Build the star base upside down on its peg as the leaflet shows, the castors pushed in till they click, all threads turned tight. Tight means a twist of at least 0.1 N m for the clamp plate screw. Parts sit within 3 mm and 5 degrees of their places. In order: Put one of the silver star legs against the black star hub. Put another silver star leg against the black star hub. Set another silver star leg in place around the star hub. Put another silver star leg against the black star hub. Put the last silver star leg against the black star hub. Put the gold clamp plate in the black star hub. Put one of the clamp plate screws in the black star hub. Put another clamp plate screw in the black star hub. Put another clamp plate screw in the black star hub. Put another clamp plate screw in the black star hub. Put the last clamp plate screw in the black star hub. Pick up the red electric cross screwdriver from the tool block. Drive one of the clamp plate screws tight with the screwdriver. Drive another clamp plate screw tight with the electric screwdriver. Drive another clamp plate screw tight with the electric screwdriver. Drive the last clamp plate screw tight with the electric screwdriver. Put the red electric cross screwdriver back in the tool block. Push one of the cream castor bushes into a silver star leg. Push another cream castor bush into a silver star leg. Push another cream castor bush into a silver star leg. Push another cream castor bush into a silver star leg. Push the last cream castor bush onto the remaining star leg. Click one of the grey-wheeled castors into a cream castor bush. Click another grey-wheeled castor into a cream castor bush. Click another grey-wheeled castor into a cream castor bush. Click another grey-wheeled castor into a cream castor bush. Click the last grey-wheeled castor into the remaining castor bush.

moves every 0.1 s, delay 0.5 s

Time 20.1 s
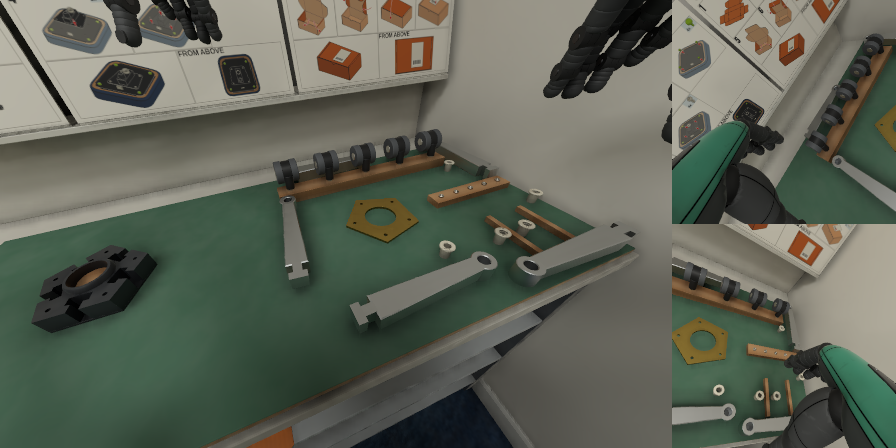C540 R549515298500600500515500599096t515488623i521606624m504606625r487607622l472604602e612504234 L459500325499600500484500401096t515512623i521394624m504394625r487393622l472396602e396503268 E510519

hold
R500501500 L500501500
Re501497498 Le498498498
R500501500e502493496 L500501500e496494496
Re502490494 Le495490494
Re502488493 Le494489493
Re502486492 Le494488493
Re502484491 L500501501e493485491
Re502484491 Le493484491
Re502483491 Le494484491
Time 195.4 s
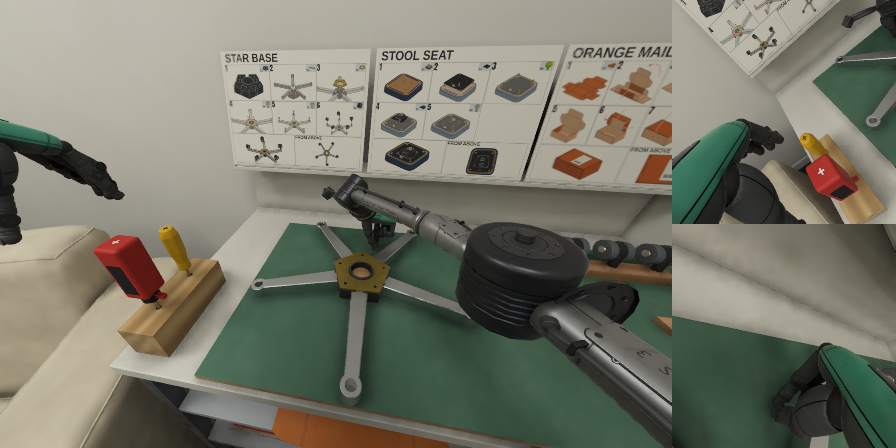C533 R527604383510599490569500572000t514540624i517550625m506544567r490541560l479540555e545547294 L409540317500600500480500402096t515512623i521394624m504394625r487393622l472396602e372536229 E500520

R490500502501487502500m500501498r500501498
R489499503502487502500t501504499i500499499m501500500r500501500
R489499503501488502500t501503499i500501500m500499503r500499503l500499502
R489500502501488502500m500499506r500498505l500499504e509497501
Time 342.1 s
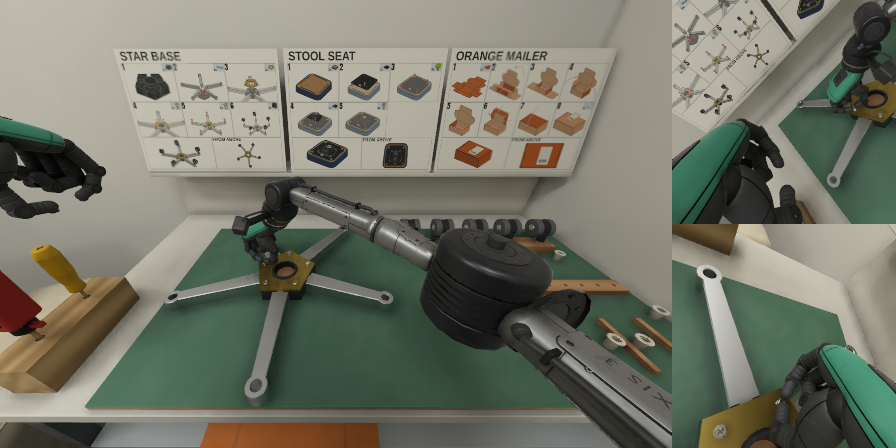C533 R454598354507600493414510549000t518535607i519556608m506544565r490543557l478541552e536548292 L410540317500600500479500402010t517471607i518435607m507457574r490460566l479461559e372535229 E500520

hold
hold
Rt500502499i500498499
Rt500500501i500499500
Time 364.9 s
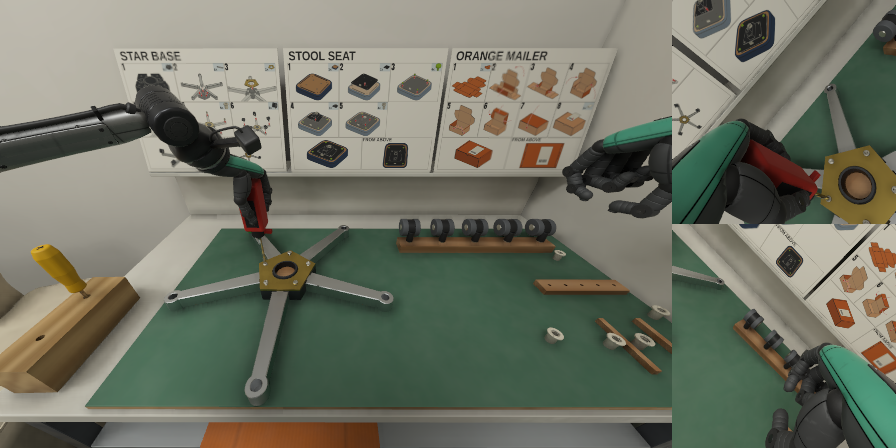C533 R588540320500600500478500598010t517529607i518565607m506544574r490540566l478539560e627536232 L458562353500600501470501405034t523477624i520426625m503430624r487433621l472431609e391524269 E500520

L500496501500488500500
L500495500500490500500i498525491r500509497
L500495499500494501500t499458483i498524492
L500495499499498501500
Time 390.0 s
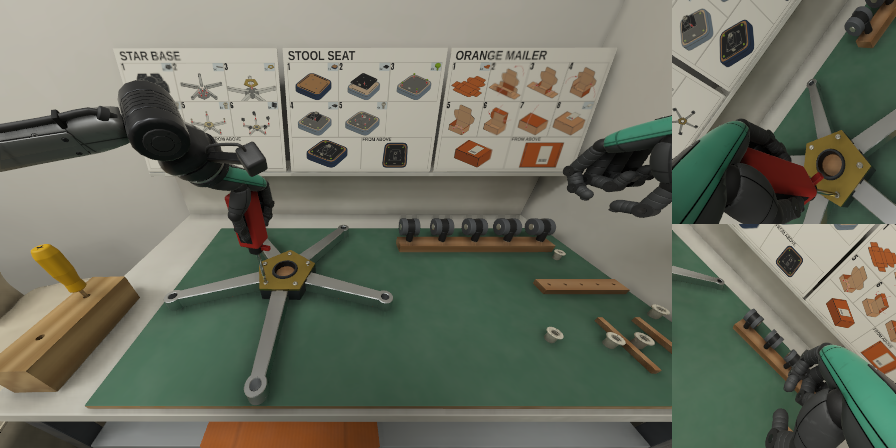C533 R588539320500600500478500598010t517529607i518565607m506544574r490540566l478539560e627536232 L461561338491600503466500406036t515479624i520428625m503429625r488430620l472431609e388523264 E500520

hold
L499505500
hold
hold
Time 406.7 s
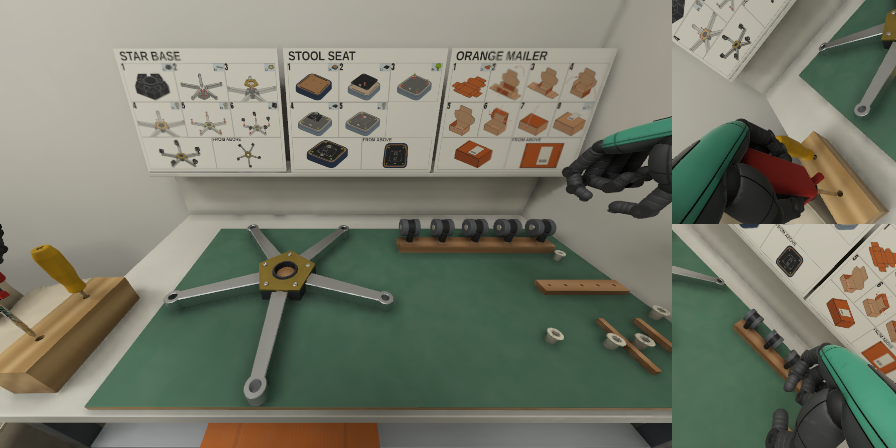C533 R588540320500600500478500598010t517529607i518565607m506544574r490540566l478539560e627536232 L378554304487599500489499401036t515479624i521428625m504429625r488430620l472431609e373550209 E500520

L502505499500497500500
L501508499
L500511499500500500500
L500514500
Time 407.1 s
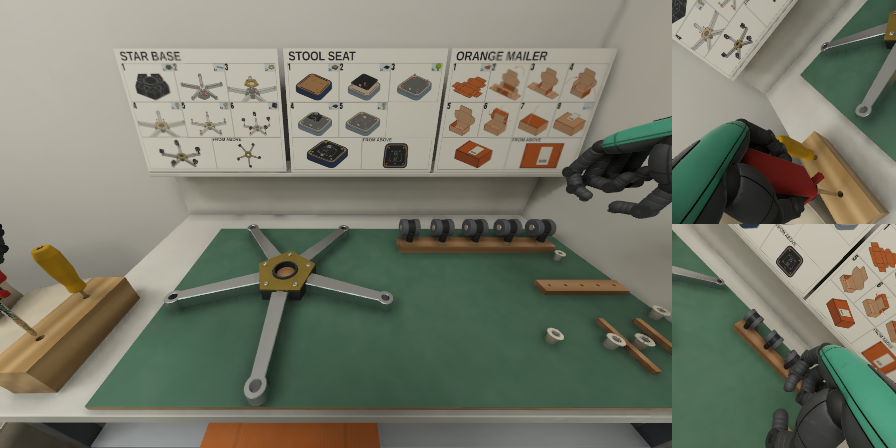C533 R588540320500600500478500598010t517529607i518565607m506544574r490540566l478539560e627536232 L378555304487599501491500400036t516479624i521428625m504429625r488430620l472431609e373550209 E500520

L500518500e503509494
L500521499e503508492
L500520499e503505491
L501518499
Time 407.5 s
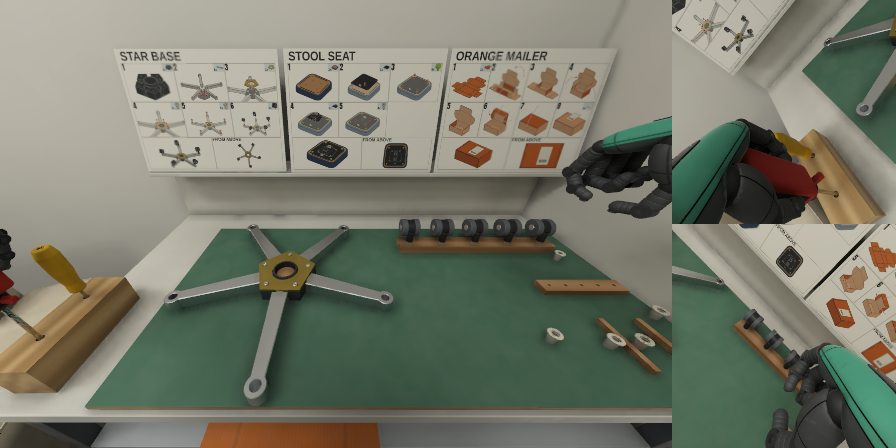C533 R588540320500600500478500598010t517529607i518565607m506544574r490540566l478539560e627536232 L379558304487599500495500400036t516479624i521428625m504429625r488430620l472431609e373551207 E500520

L501510500
L500507499
hold
hold
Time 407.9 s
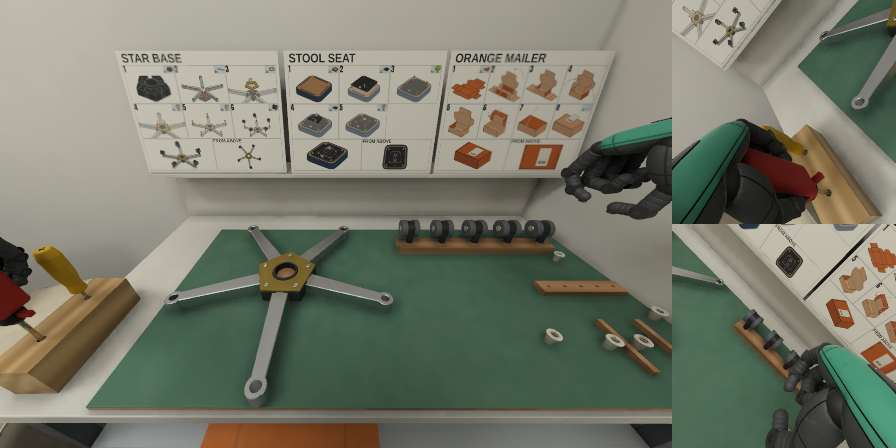C533 R588540320500600500478500598010t517529607i518565607m506544574r490540566l478539560e627535232 L379567304487599500495500400036t516479624i521428625m504429625r488430620l472431609e374553204 E500520

L501499500
hold
Lt501477494i500513497m500506498r500503500
Lt501500500i500501500m500501500r500501500
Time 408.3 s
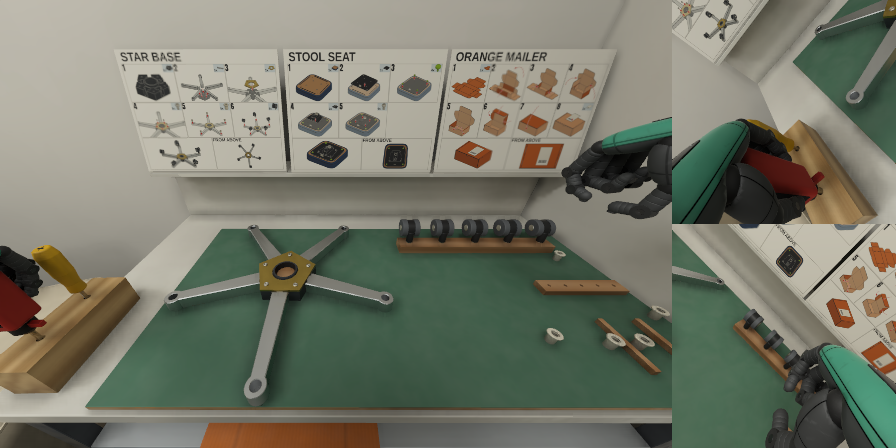C533 R588540320500600500478500598010t517529607i518565607m506544574r490540566l478539560e627536232 L379572304487599501495500400036t516479624i521428625m504429625r488430620l472431609e375555202 E500520

L500499500t500501500i500499500m500499500r500499500l500499500
Lt500501500i500498500m500498500r500498500l500498500
Lt500501500i500498500m500497500r500497500l500497500
Lt500501500i500498500m500497500r500497500l500496500
Lt499508499i500492500m500492500r500491500l501490500
Lt499511500i500487500m500487500r500486501l500485500
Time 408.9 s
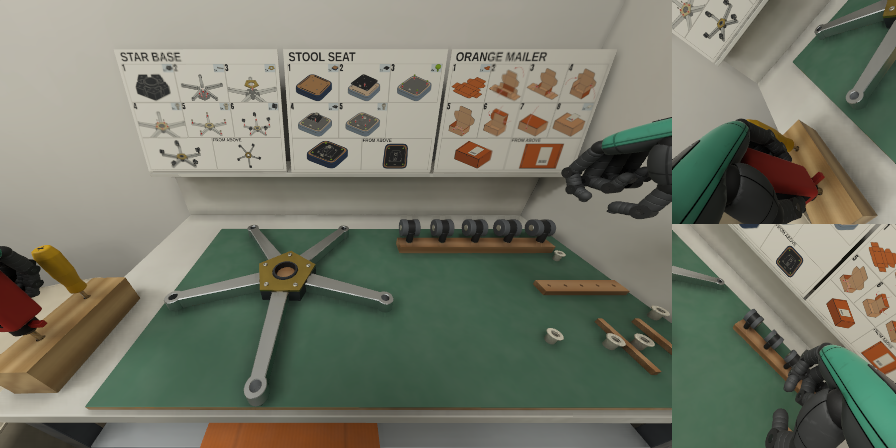C533 R588540320500600500478500598010t517529607i518565607m506544574r490540566l478539560e627536232 L379572304487599501495500400039t517481625i521427625m504428625r488430621l472431609e375555201 E500520

Lt499509500i500490500m500490500r500489501l501489500
Li500497500m500496500
Lt499501500i500501500l500498500
Ll500498500
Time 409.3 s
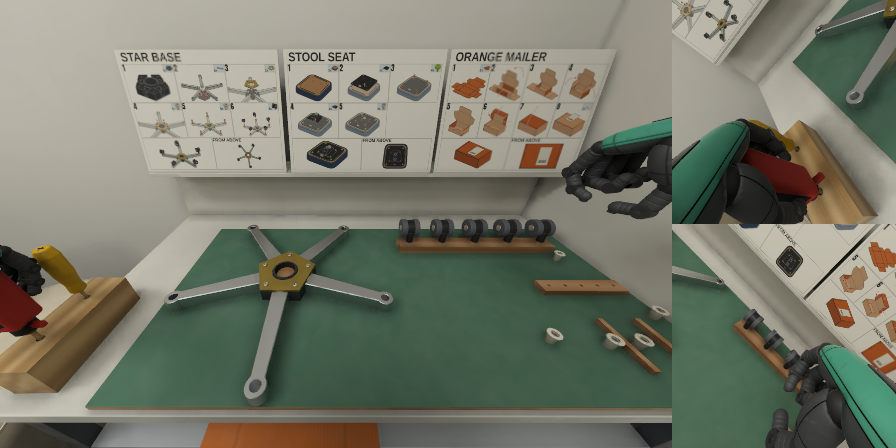C533 R588540320500600500478500598010t517529607i518565607m506544574r490540566l478539560e627536232 L379572304487599501495500400043t517483625i521424625m504425625r488427621l472427609e375555202 E500520

L500494499t500499500
L500484499l500499500
L500471500
L500459501
L501456500e494488520
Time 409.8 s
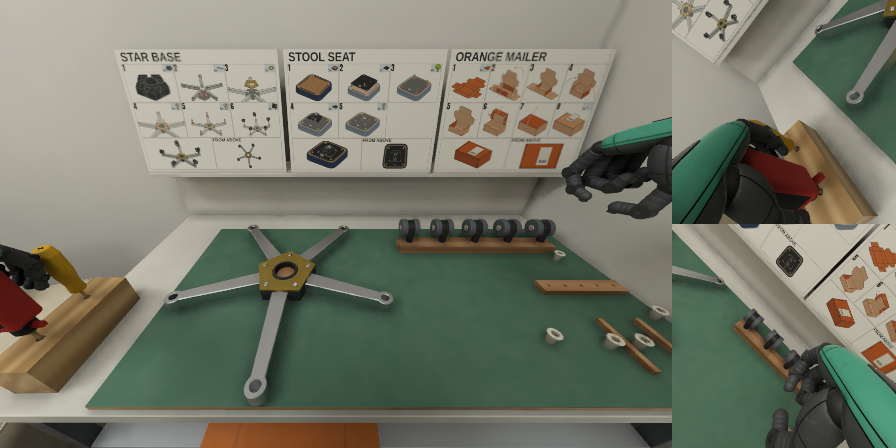C533 R588540320500600500478500598010t517529607i518565607m506544574r490540566l478539560e627536232 L379572304487599501495500400063t515493624i521414626m504415625r488415622l473414609e375555202 E500520

L501460500e495490520
L500472500
L500486500
hold
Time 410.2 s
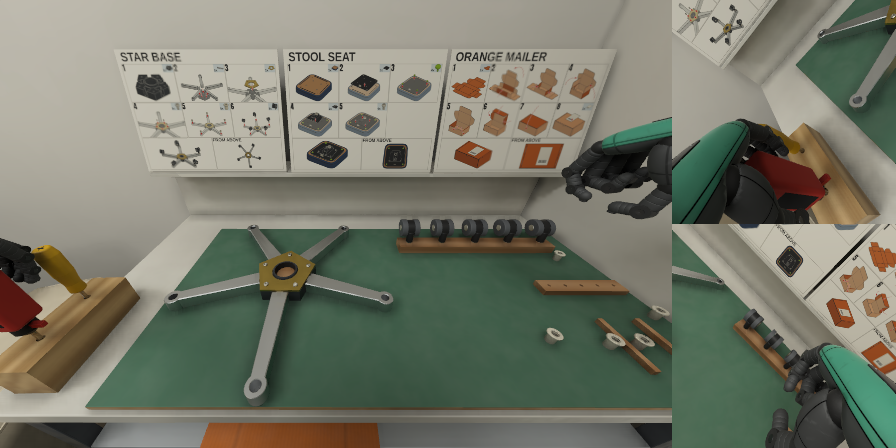C533 R588540320500600500478500598010t517529607i518565607m506544574r490540566l478539560e627536232 L379565304487599501495500400062t515492624i521415626m504415625r488415622l473412609e374553204 E500520

hold
hold
Rt500499501i499502502
Rt501493509i498509511
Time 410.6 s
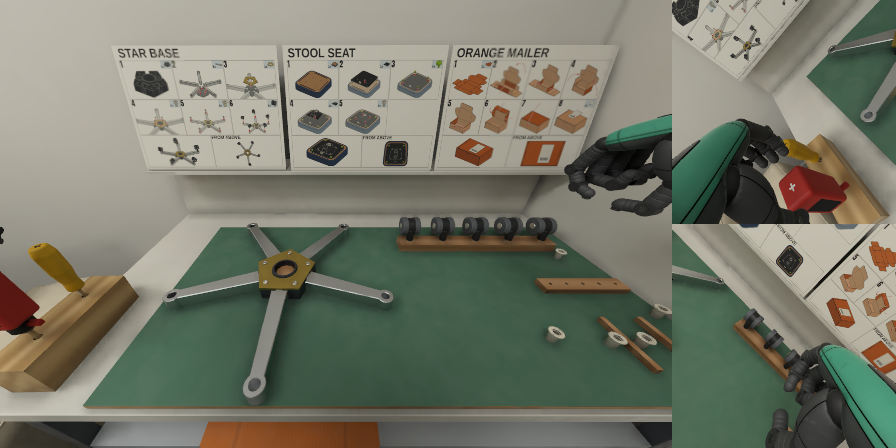C533 R588539319500600500478500598010t517529607i518565607m506544574r490540566l478539560e627536232 L379548303487599501495500400062t515492624i521415626m504415625r488414622l473412609e372548211 E500520

Rt501480517i497524518
Rt501470516i498533514
Rt499469508i500527505
Rt498477500i501517498
Rt497488498
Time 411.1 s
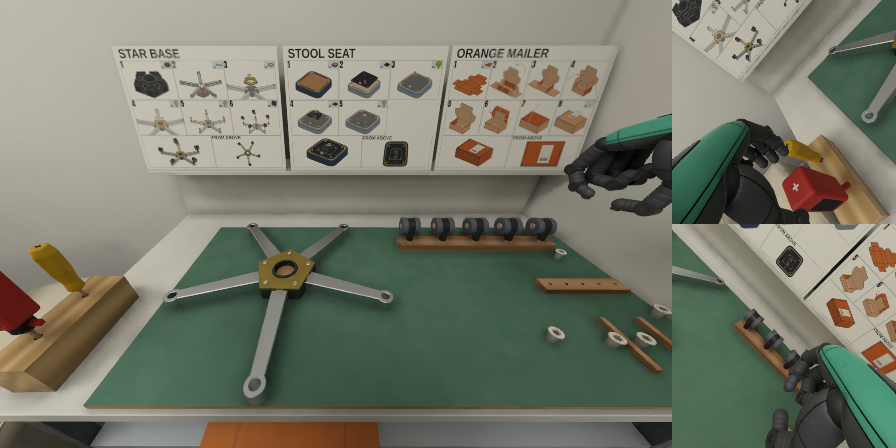C533 R588539319500600500478500598011t517529607i518565608m506544574r490540566l478539560e627536232 L379547303487599501495500400062t515492624i521415626m504415625r488414622l473412609e372547211 E500520

Ri500504499
hold
R503503499t499510502i499489502 L503499502500500499500
R513512497t500515502i500483502 L514496507500502498500
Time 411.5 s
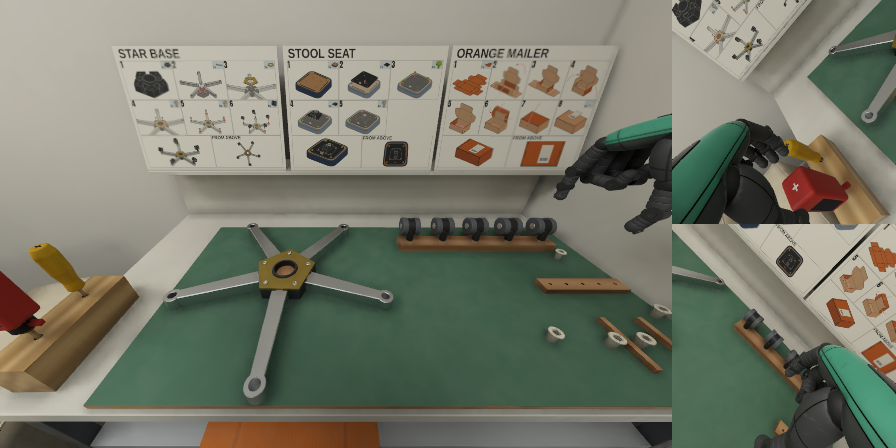C533 R588539319500600500478500598056t518500625i515598625m506544574r490540566l478539560e627536232 L379547303487599501495500400062t515492624i521415626m504415625r488414622l473412609e372547211 E500520

R523522495501499500500t500516501i500484501 L526493513499504497500
R530530494t500512500i500488500 L536491517499505496500
R534534493501499501500t500510500i500488500 L540490519499506495500
R535534492t500512500i500488500 L541490519500506494500
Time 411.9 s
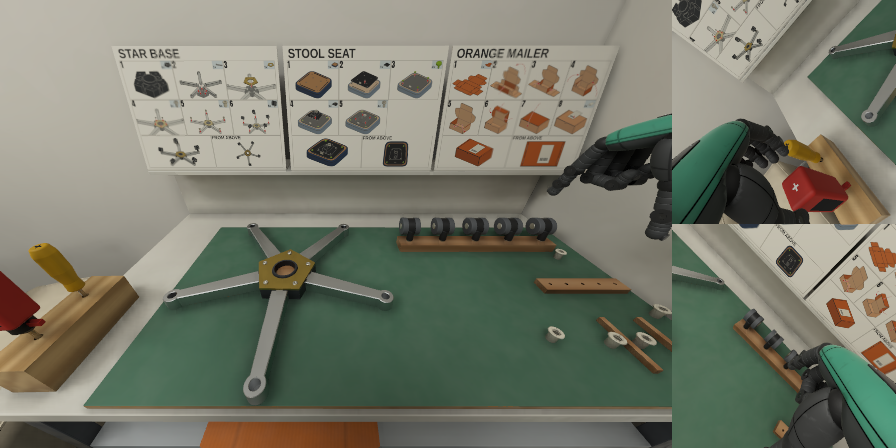C533 R589539319500600500478500598071t515488623i515606624m506544574r490540566l478539560e627536232 L379547303487599501495500400062t515492624i521415626m504415625r488414622l473412609e372547211 E500520

R535534492501499500500t500513500i500488500 L539490519500506494500
R535534492501499500500t500510500i500495500 L533491516500505495500
R535534492501499500500t500507500i500495500e498508479 L525494512499504497500
R535534492t500500499i500495499l500500499 L513497506
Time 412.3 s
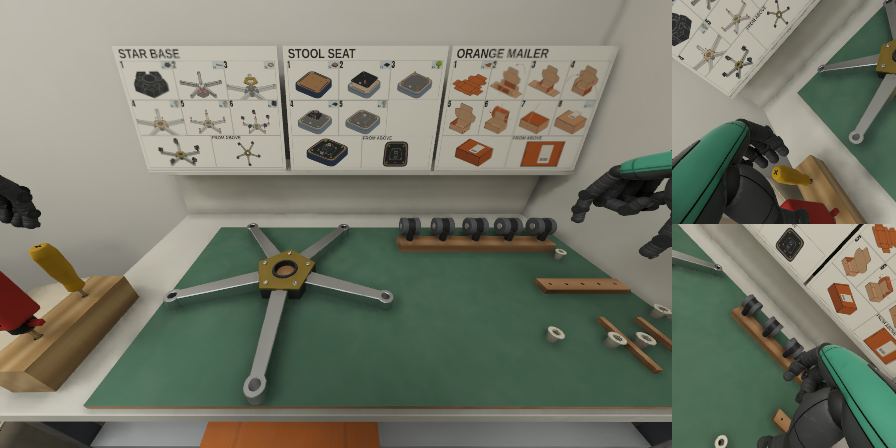C533 R599549317499600501477499597044t515506624i515586625m506544574r490540566l478539560e628538223 L391544309492600500489499401062t515492624i521415626m504415625r488414622l473412609e371543217 E500520

R535534493502499500500t500499500i500499500l501500500
R534536492t500500499i500499500
R533533493501500500500t500506500i500496500m500500499r500500499l500500499
R530532493501500500500t500503500i500499500m500500501r499500500l499500500
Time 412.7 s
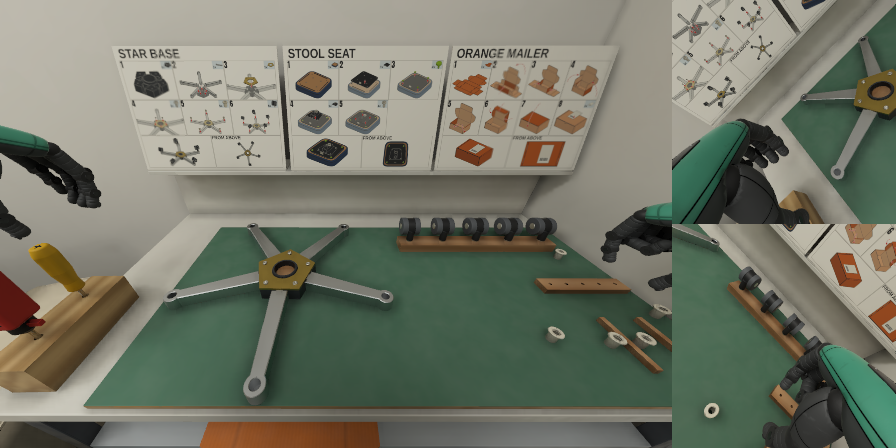C533 R614565314499600502476498597024t515519625i515574625m506544574r490540566l478539560e628541211 L407541317499600499481499402062t515492624i521415626m504415625r488414622l473412609e371537227 E500520

R525531494501499500500t500503500i500497500m500499500l500500499
R517528496t500499500i500502500m500500501r500500501l500500501
R510523498
R504512499
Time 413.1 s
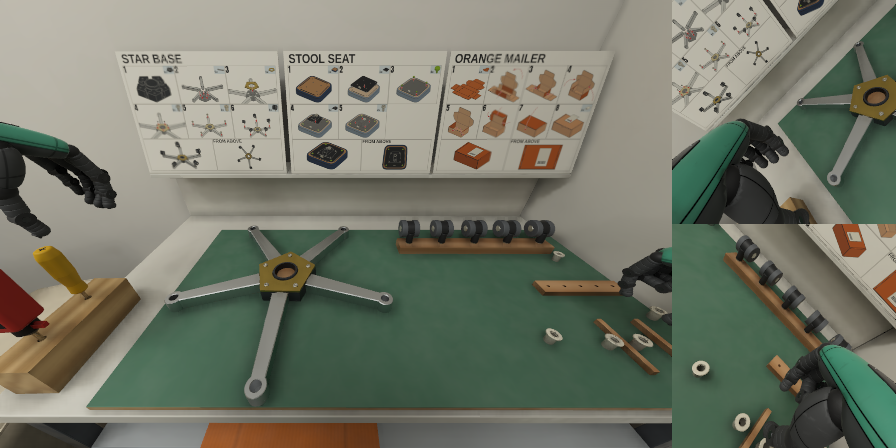C533 R629581312499600504475496597023t515520624i515572625m506544574r490540566l479539560e627544206 L409541318500600499480499402062t515492624i521415626m504415625r488414622l473412609e372535230 E500520

R501503499
hold
hold
R501508501
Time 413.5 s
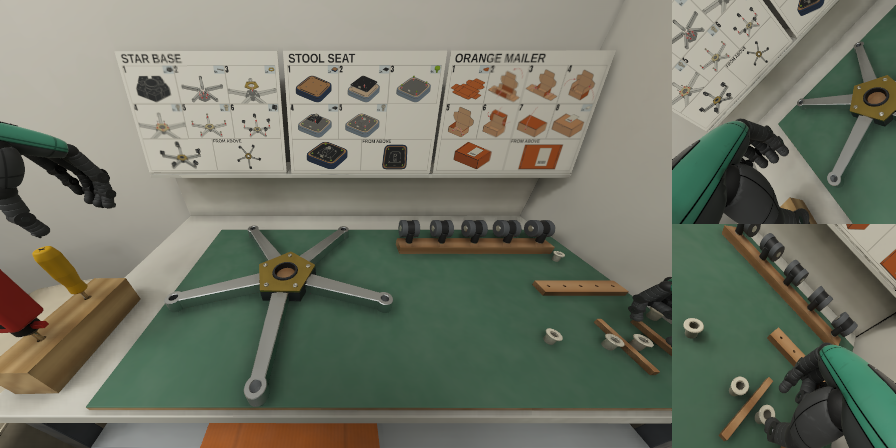C533 R639594310498600505474495596018t515523624i515570625m506543574r490540566l478539559e626545204 L409541318500600499480499402062t515492624i521415626m504415625r488414622l473412609e372536229 E500520

R501516501 L500499500
R501518501
R500515500
R500508499
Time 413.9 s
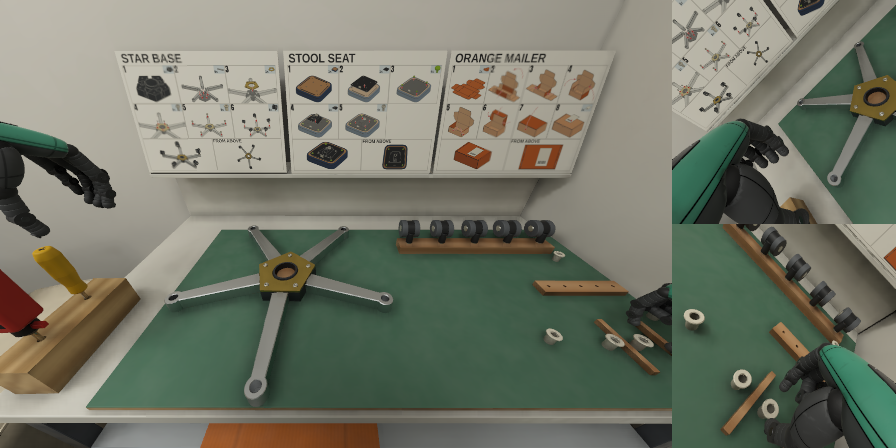C533 R639596310498600505474495596020t515523624i515571625m506544575r490540566l478539560e626545204 L409541318500600499480499402062t515492624i521415626m504415625r488414622l473412609e372536229 E500520

R500502499
R500500500
hold
hold
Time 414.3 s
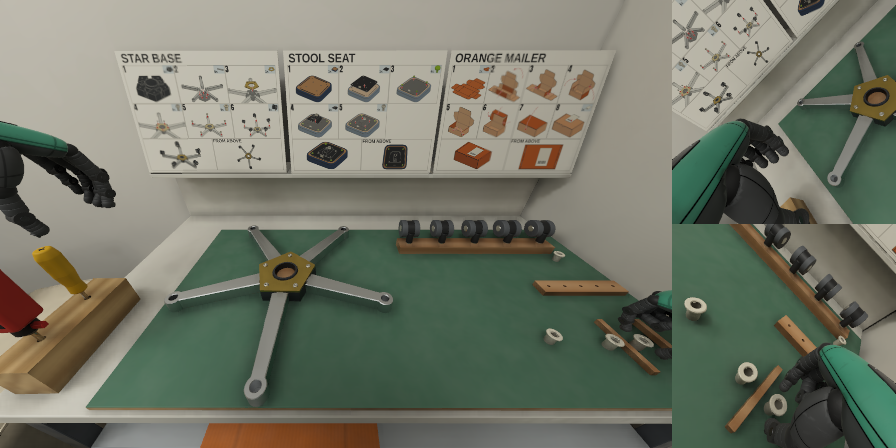C533 R640602310498600505474495596020t515522624i515571625m506544575r490540566l478539560e626545205 L409541318500600499480499402062t515492624i521415626m504415625r488414622l473412609e372535229 E500520

hold
Rt500504500i500496500
hold
Rt500504500i500496500
Rt500503500i500496500
Rt500503500i500496500
Rt500503500i500496500
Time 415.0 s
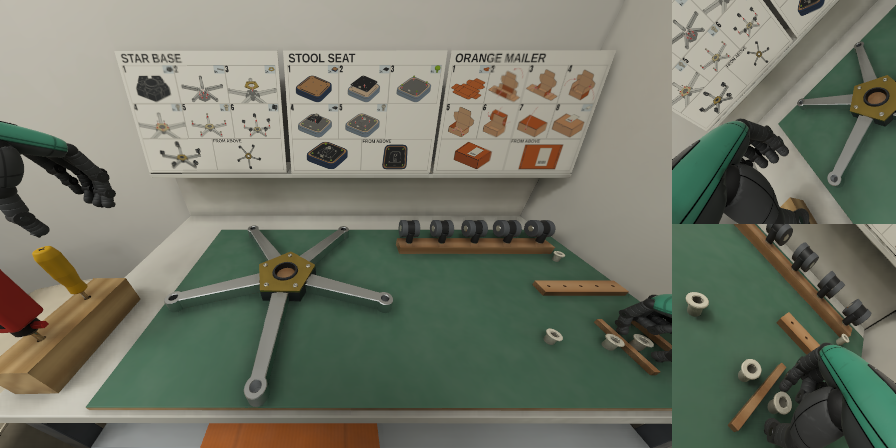C533 R640604310498600505474495596020t515522624i515571625m506544575r490540566l478539560e626545206 L409541318500600499480499402062t515492624i521415626m504415625r488414622l473412609e372535229 E500520

Rt500503500i500496500
Rt500503500i500496500
Rt499503500i500495500
Rt499503500i500495500
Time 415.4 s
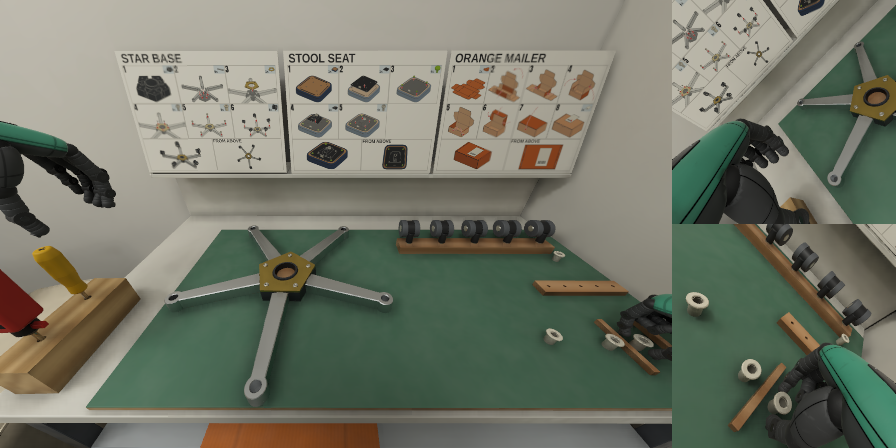C533 R640604310498600505474495596013t515527624i516567625m506544575r490540566l478539560e626545206 L409541318500600499480499402062t515492624i521415626m504415625r488414622l473412609e372535229 E500520

Rt500504500i501495500
Rt501503499i501497499m500500499l501500499
Rt501507498i501493497m500500497r500500498l501500498
Rt501511496i501489495r500500497l501500497
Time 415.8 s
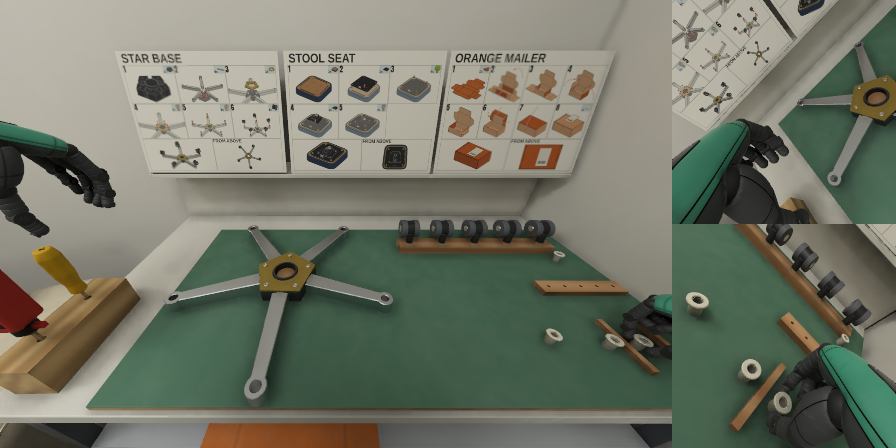C533 R640604310498600505474495596008t515530624i516562625m506544575r490540566l478539560e626545206 L409541318500600499480499402062t515492624i521415626m504415625r488414622l473412609e372535229 E500520

R500496500m500500497
R500491499t501511497i502490497m500500497r500500497l501500497e499503497
R500485499m500500497r500500497e499503497
R500480500m500500497l500500498
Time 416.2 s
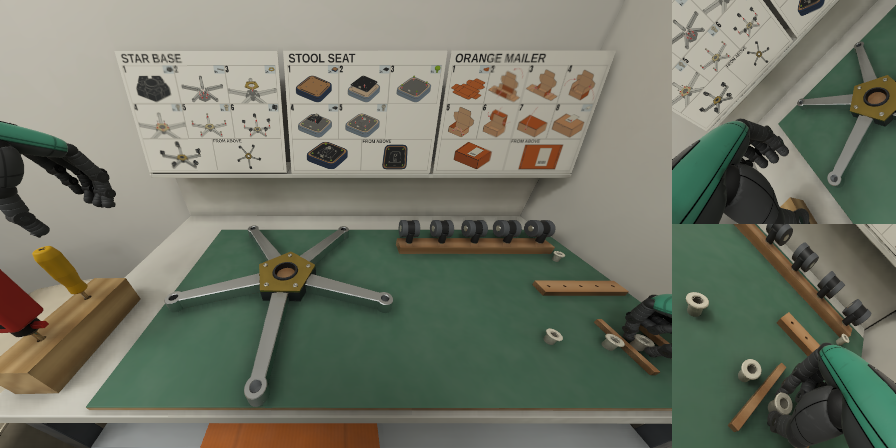C533 R640604310498600505474495596006t515531625i516560626m506544574r490540566l478539560e626545206 L409541318500600499480499402062t515492624i521415626m504415625r488414622l473412609e372535229 E500520

R500482501m500500497r500500497l500500498
R500492500
Ri501489496m500500497r500500497l500501498
R500500500
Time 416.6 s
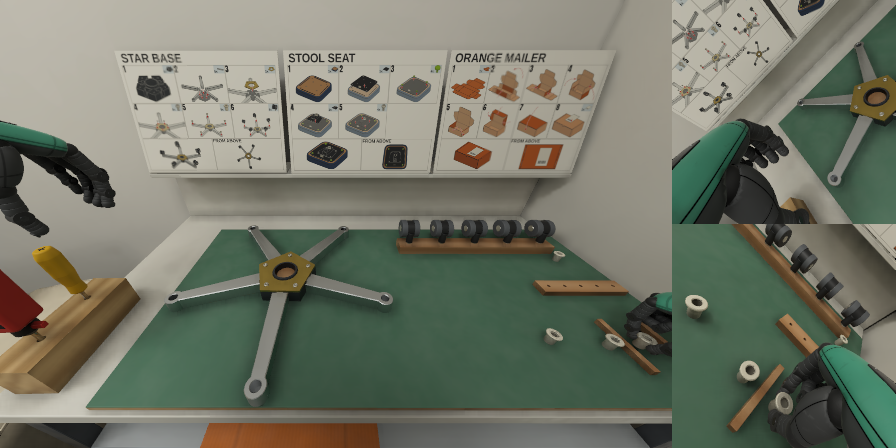C533 R640602310498600505474495596004t515532624i516558625m506544571r490540563l479539557e626545205 L409541318500600499480499402062t515492624i521415626m504415625r488414622l473412609e372535229 E500520

Rm500500497r500501498l500501498
R493495502
R482488505
R468486510501499499500i502490497m500501498r499501499l500501499
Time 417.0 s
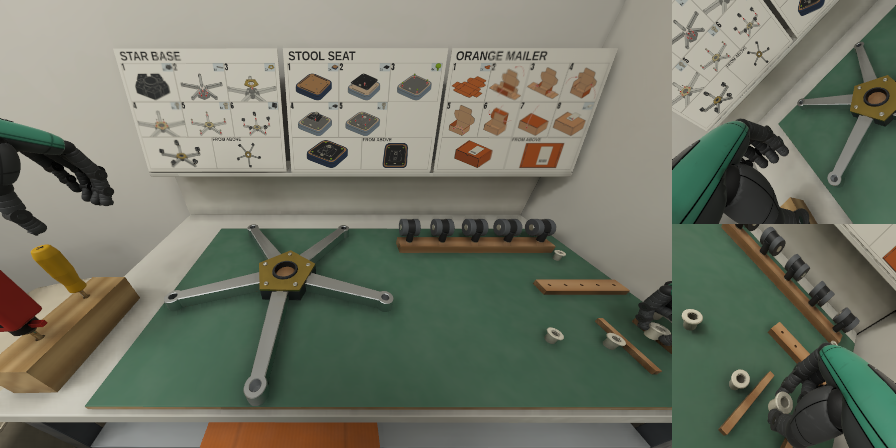C533 R640595310498600505474495596004t515533624i516559625m507544567r491540560l479539554e626544204 L409540318500600499480499402062t515492624i521415626m504415625r488414622l473412609e372535230 E500520

R456491514
R449497516501499500500
R447500516501499500500r500502499e503501511
R446499515501498499500
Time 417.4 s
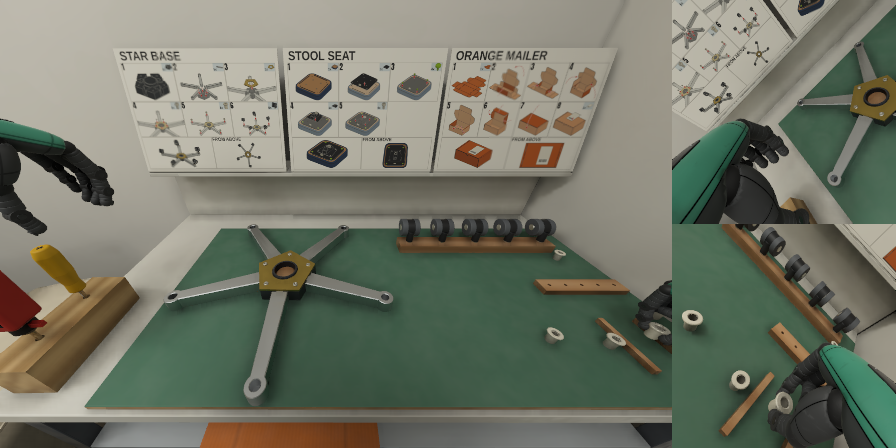C533 R639594310498600505474495596004t515533624i516559625m507544564r491540557l479540552e626544204 L409540318500600499480499402062t515492624i521415626m504415625r488414622l473412609e372535229 E500520

R446499515
R446501513500499500500
R446500513501499500500
R446499512
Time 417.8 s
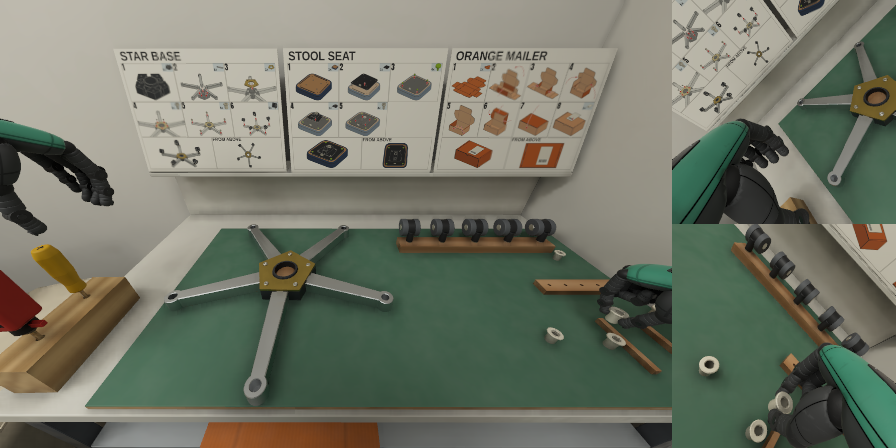C533 R621591316499600506473494596004t515533624i516559625m507545562r490541557l478541551e627543206 L409541318500600499480499402062t515492624i521415626m504415625r488414622l473412609e372535230 E500520

R446500510501499500500
R446499509501499499500
R445499508501499499500
R445500508501499500500
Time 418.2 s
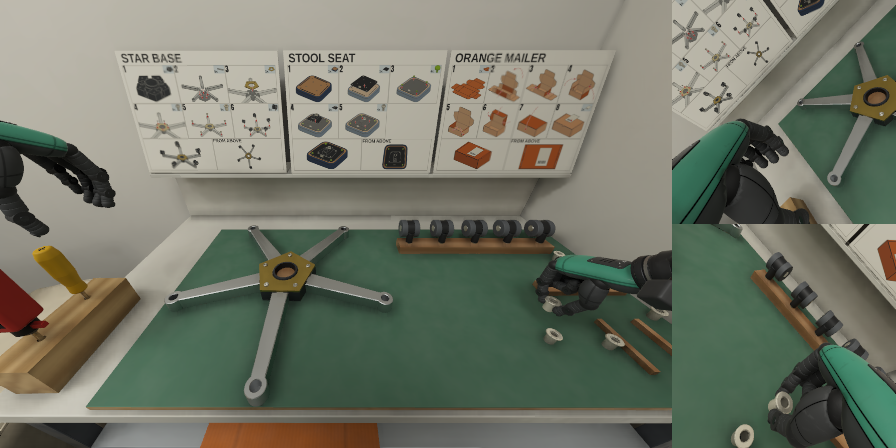C533 R598591322500600507471494595004t515533624i516559625m507545562r490543556l478541551e628543215 L409541318500600499480499402062t515492624i521415626m504415625r488414622l473412609e372535230 E500520

R445500507501499500500
R445499505501498500500e486497545
R445499505e482496547
R447500505501499499500e479497546
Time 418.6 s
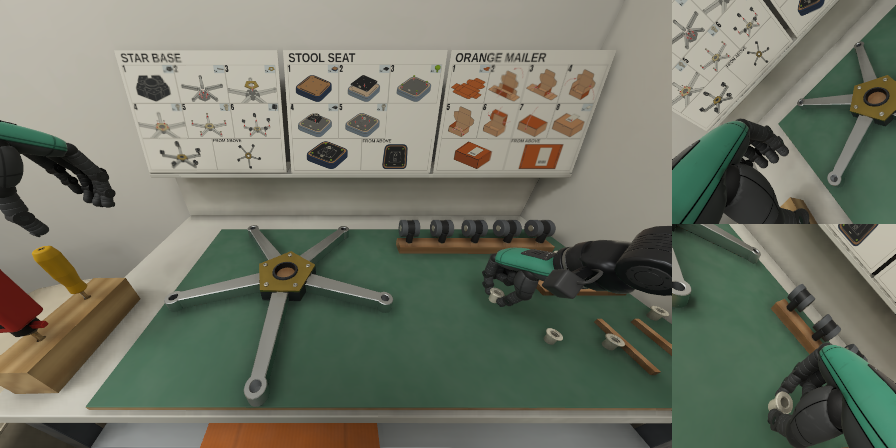C533 R574591326501600508469493595004t515533624i516559625m507545562r490543556l478541551e628542228 L409541318500600499480499402062t515492624i521415626m504415625r488414622l473412609e372535230 E500520

R451502504e476499543
R459503504501499500500
R470510502
R482509501
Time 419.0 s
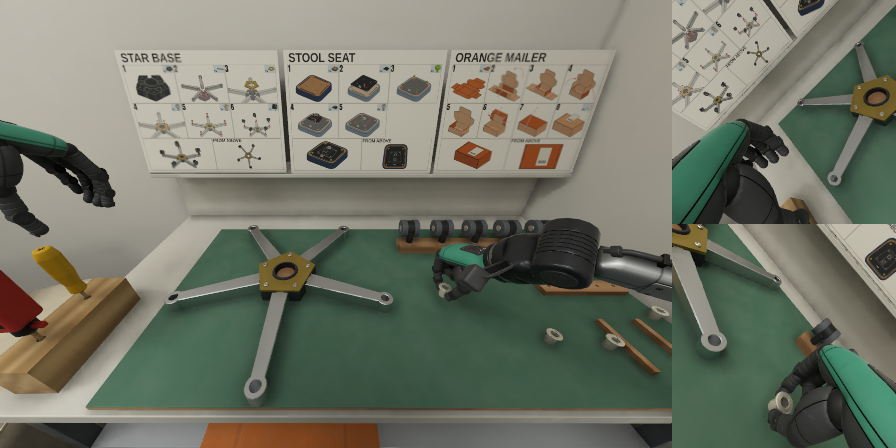C533 R550591329501600509467492594004t515533624i516559625m507545562r490543556l478541551e624541247 L409541318500600499480499402062t515492624i521415626m504415625r488414622l473412609e372535229 E500520

R492505500
hold
hold
hold
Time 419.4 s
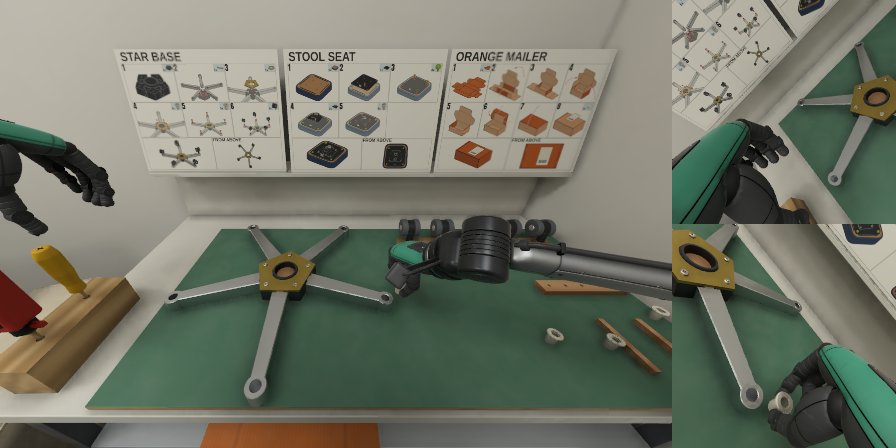C533 R529592331502600509466492594004t515533624i516559625m507545562r490543556l478541551e614540265 L409541318500600499480499402062t515492624i521415626m504415625r488414622l473412609e372535229 E500520

hold
R501503500
R502507500500500499500
R502508500
R500506500
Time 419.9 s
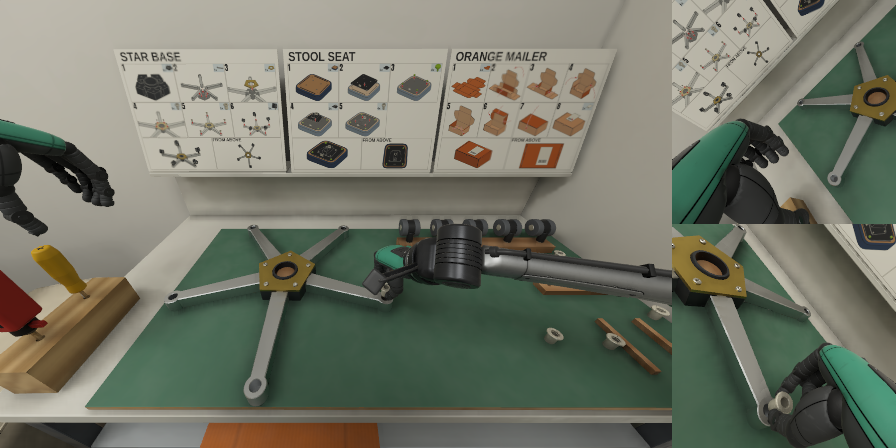C533 R524594331502599510466491594004t515533624i516559625m507545562r490543556l478541551e611541269 L409541318500600499480499402062t515492624i521415626m504415625r488414622l473412609e372535229 E500520

hold
hold
Rt503510497
R501503500
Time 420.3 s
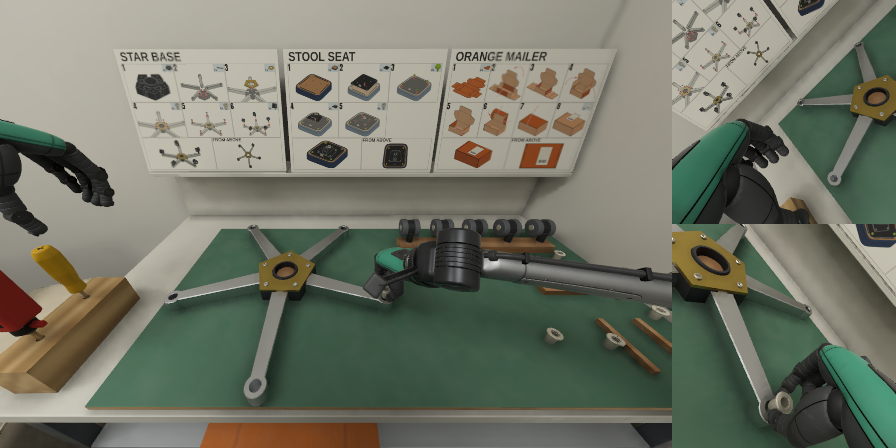C533 R525596331503599510466492594004t515533624i516559625m507545562r490543556l478541551e611542269 L409541318500600499480499402062t515492624i521415626m504415625r488414622l473412609e372535229 E500520

R501502500
R500499500
R500496500
Rt501507498i501491497
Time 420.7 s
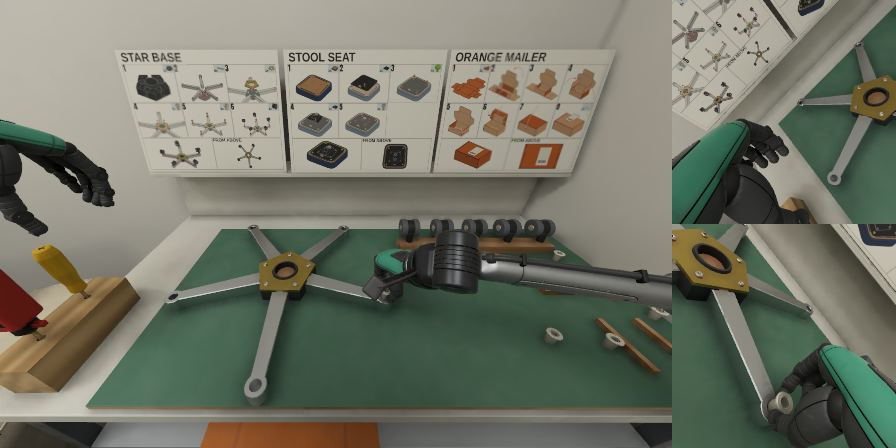C533 R525597331503599510466492594004t515533624i516559625m507545562r490543556l478541551e611542269 L409541318500600499480499402062t515492624i521415626m504415625r488414622l473412609e372535230 E500520

Rt500504499i500494498m500500501
Rt500503500i500495499m500499502r500500501l500500501
Ri500496499m500499503r500499502l500499502
Rt500504499m500499503r500499503
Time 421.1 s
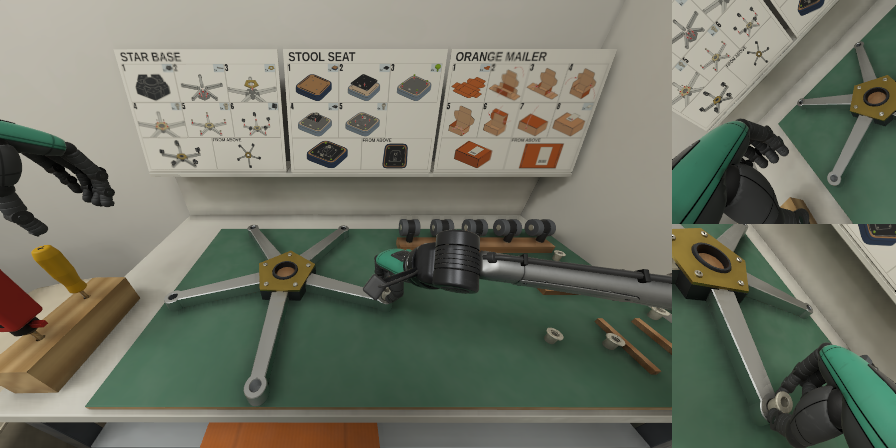C533 R525596331503599510466492594004t517533624i516559625m507545562r490543556l478541551e611542269 L409541318500600499480499402062t515492624i521415626m504415625r488414622l473412609e372535229 E500520

R500501500501500499500l501499502
R500502501501500498500
R500503501
R500503500
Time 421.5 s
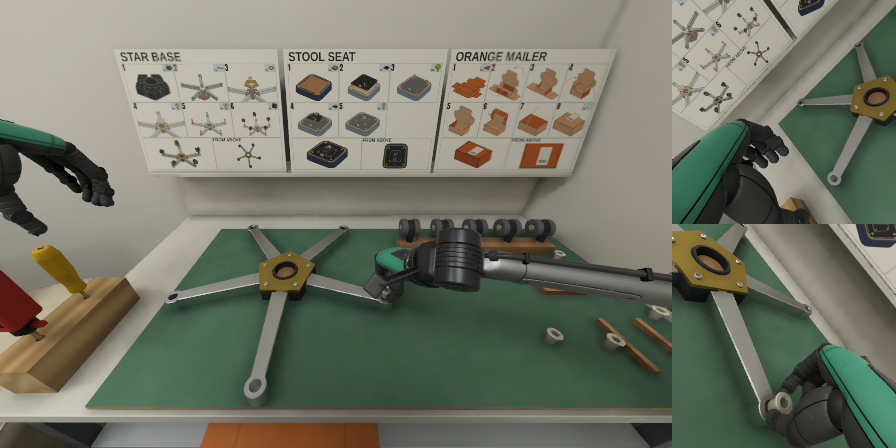C533 R525596331503599510466492594005t517532624i516559625m507544564r490543556l478541551e611542269 L409541318500600499480499402062t515492624i521415626m504415625r488414622l473412609e372535229 E500520

hold
Rt499506498i501494498
Ri501493498r500500499l500501499
Rt499508498i501492497m500501499
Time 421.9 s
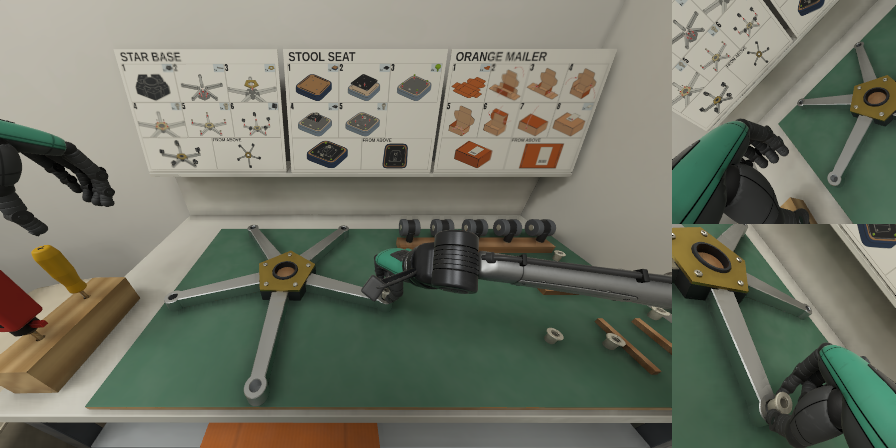C533 R525596332504599511465491593005t517532624i516559625m507544566r490542559l479540554e611542269 L409541318500600499480499402062t515492624i521415626m504415625r488414622l473412609e372535229 E500520

Rt500509498i502490497m500501498r500501498l500501498 L500500500
R501499501t500510498
R501496501m500500498r499501498
Rt500510497
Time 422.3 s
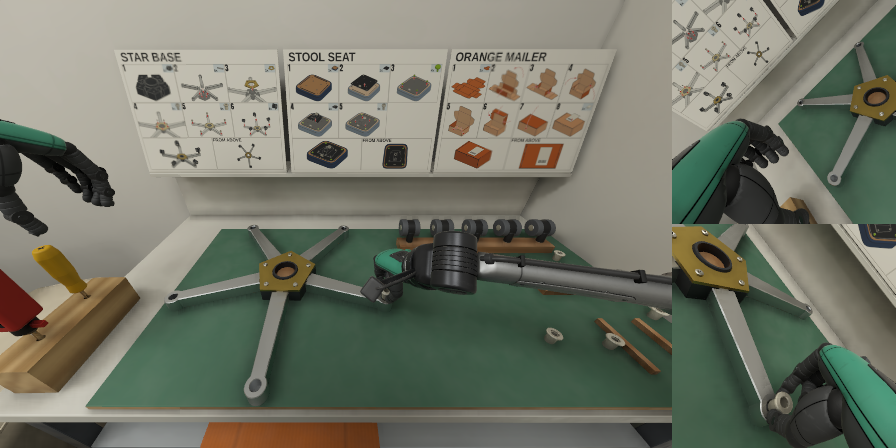C533 R525597331505599511465491593004t516532624i516559625m507544566r490542559l479540554e610542270 L409541318500600499480499402062t515492624i521415626m504415625r488414622l473412609e372535230 E500520

Rt500507498i501493498
Rt500503499i500496499m500500501
Rm500500502r500499501l500500501
Rr500499502l501499502
